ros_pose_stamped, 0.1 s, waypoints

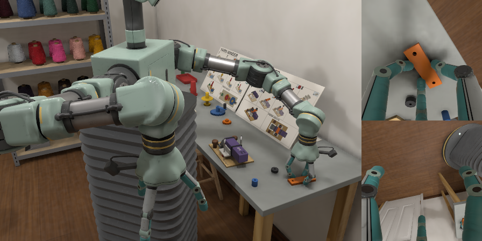R 326 -485 290, 0 0 -100, 0 100 0, 142, tips 0 -82 147, 71 41 147, -71 41 147. L 600 125 15, 0 -1 -100, 58 -82 1, 37, tips 0 28 147, 21 -14 146, -22 -14 146. Base. Camera 550 -927 732, -34 83 -44, 93 36 -3
right_pose: {position: {x: 0.3265, y: -0.4847, z: 0.2903}, orientation: {x: 0.000, y: -1.000, z: -0.002, w: 0.001}}
right_gripper: {position: 0.1421}
right_thumb: {thumb_x: 0.0000, thumb_y: -0.0818, thumb_z: 0.1467}
right_index: {index_x: 0.0707, index_y: 0.0408, index_z: 0.1467}
right_middle: {middle_x: -0.0707, middle_y: 0.0408, middle_z: 0.1467}
left_pose: {position: {x: 0.5999, y: 0.1246, z: 0.0150}, orientation: {x: 0.953, y: 0.302, z: 0.000, w: 0.003}}
left_gripper: {position: 0.0366}
left_thumb: {thumb_x: 0.0000, thumb_y: 0.0278, thumb_z: 0.1473}
left_index: {index_x: 0.0214, index_y: -0.0136, index_z: 0.1462}
left_middle: {middle_x: -0.0217, middle_y: -0.0138, middle_z: 0.1460}
base: {forward: 0.0000, left: 0.0000, turn_left: 0.000}

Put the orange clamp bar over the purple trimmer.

right_pose: {position: {x: 0.3272, y: -0.4848, z: 0.2902}, orientation: {x: 0.000, y: -1.000, z: -0.001, w: 0.001}}
left_pose: {position: {x: 0.5958, y: 0.1239, z: 0.0260}, orientation: {x: 0.956, y: 0.294, z: 0.001, w: -0.001}}
left_gripper: {position: 0.0225}
left_thumb: {thumb_x: 0.0000, thumb_y: 0.0193, thumb_z: 0.1450}
left_index: {index_x: 0.0202, index_y: -0.0076, index_z: 0.1451}
left_middle: {middle_x: -0.0197, middle_y: -0.0068, middle_z: 0.1450}
base: {forward: 0.0004, left: -0.0003, turn_left: 0.000}
